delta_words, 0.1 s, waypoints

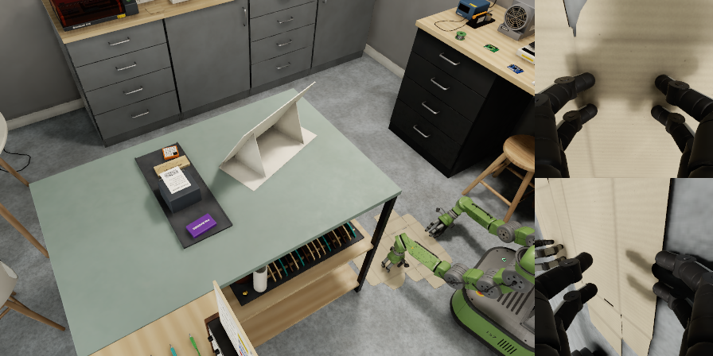R 997 2029 1376, -64 69 -33, 62 72 32, 61, tips 19 -38 147, 18 39 146, -18 40 147, -18 -38 147. L 726 2057 1172, 0 100 0, -89 0 -46, 59, tips 18 38 146, 18 -37 147, -18 -37 147, -18 39 147. Base. Camera 2075, 1 75 67, 100 -1 0

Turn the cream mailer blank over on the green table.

R right 6 up 11 away 3 tipnear 8 tipleft 16 close 15t500499500i500496500m500494499r500500500 L right 2 down 7 near 2 tipnear 1 open 1t500500500i500498500m500499500r500503500 B500500500
